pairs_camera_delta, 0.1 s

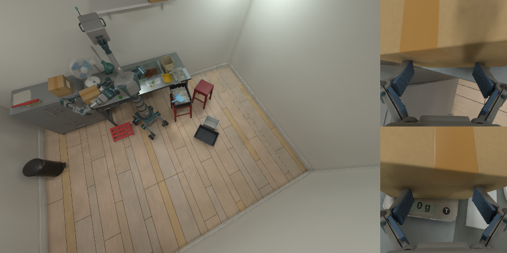R -1233 -485 1750, -75 53 39, -58 -82 0, 95. L -1413 -359 1679, 28 -32 91, 52 84 13, 94. Base. Camera 2327, 5 -40 -92

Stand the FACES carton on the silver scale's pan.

R: position x=-9 y=+8 z=-4 rotation rx=-0.8 ry=-0.9 rz=+1.3 grip=-8 | L: position x=+9 y=-6 z=+9 rotation rx=+0.7 ry=+1.1 rz=+0.2 grip=-6 | base forward=+0 left=+0 turn_left=+0.0
